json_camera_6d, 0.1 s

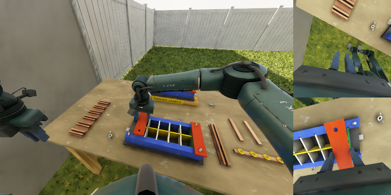R -20 112 516, 0 78 62, -98 -13 17, 48. L -369 140 340, 0 79 61, 100 1 0, 17. Base. Head 0 38. Camera 534, 0 -79 -62
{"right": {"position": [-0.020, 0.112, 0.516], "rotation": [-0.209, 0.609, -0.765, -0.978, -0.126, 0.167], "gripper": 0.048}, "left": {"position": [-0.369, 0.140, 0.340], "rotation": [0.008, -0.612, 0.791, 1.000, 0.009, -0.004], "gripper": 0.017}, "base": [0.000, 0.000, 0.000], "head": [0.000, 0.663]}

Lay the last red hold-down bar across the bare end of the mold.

{"right": {"position": [-0.036, 0.115, 0.521], "rotation": [-0.235, 0.605, -0.761, -0.972, -0.142, 0.187], "gripper": 0.038}, "left": {"position": [-0.369, 0.140, 0.339], "rotation": [0.008, -0.612, 0.791, 1.000, 0.008, -0.004], "gripper": 0.017}, "base": [0.000, 0.000, 0.000], "head": [0.000, 0.663]}
